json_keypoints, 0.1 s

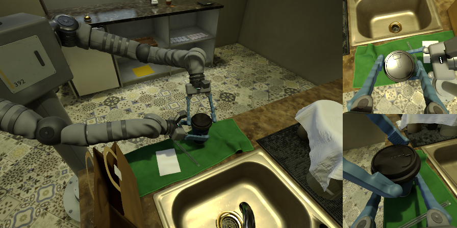R 720 280 71, 57 68 -47, 76 -64 0, 72. L 719 274 143, 37 -40 -84, -81 -57 -9, 91. Camera 889 -241 684, -38 62 -69, 86 51 -2
{"right": {"points": [652.3, 198.8, 127.1, 685.1, 309.6, 70.9, 755.4, 250.4, 70.5]}, "left": {"points": [674.7, 321.8, 244.3, 674.0, 242.4, 138.6, 764.2, 305.8, 148.3]}}

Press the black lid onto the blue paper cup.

{"right": {"points": [652.0, 200.4, 128.6, 685.8, 310.5, 72.6, 754.7, 252.6, 72.5]}, "left": {"points": [675.7, 320.2, 226.8, 676.4, 243.5, 121.2, 760.2, 302.3, 129.0]}}
